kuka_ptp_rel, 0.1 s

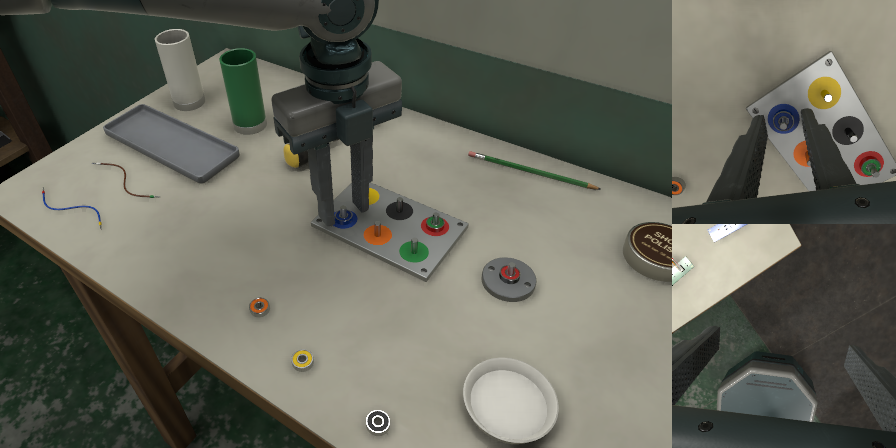R joints 97 6 -82 62 -88 101 -124, 711 4 1017, 0 0 -100, 0 -100 0, 128. L joints 103 73 -119 76 98 -75 106, 555 668 830, 0 0 -100, 97 26 0, 36. Torso joints 644. Camera 453 177 1293, 13 70 -70, 97 -23 -5

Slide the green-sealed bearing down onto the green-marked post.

R: PTP_REL {A1 -0.01, A2 -0.02, A3 -0.01, A4 -0.05, A5 0.00, A6 0.00, A7 -0.03}
L: PTP_REL {A1 0.08, A2 -0.73, A3 0.36, A4 -0.66, A5 0.24, A6 -0.52, A7 0.04}
